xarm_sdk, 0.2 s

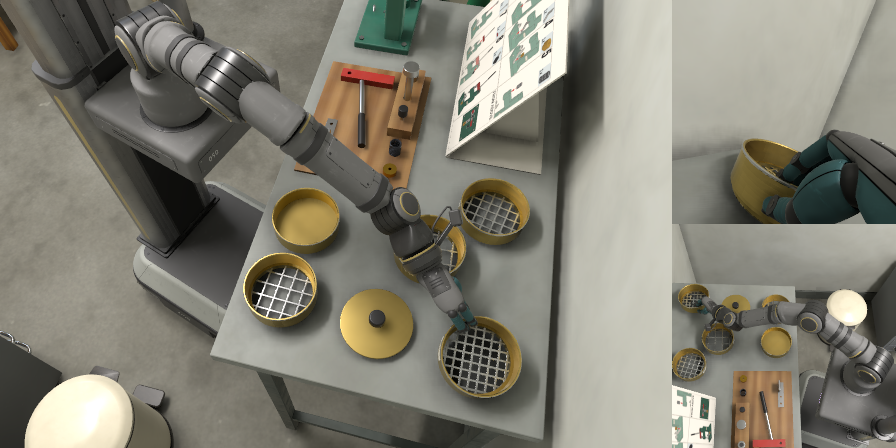R 749 -83 45, 57 9 -81, 59 -73 34, 0, tips 13 33 104, 17 45 105, 3 42 105. Base. Camera 745 -456 882, -29 42 -86, 84 54 -2
arm.set_servo_cartesian([748.9, -83.2, 45.2, 157.3, -28.1, 50.3])
arm.set_gripper_position(0)
arm.move_thumb(13.1, 32.8, 103.8)
arm.move_index(16.9, 45.1, 104.6)
arm.move_middle(3.0, 42.3, 105.1)
base.move(0.0, 0.0, 0.0)

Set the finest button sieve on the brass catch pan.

arm.set_servo_cartesian([716.7, -68.6, 82.6, 157.4, -28.2, 42.9])
arm.move_thumb(14.1, 42.6, 100.7)
arm.move_index(16.7, 39.2, 102.6)
arm.move_middle(3.5, 38.8, 103.3)
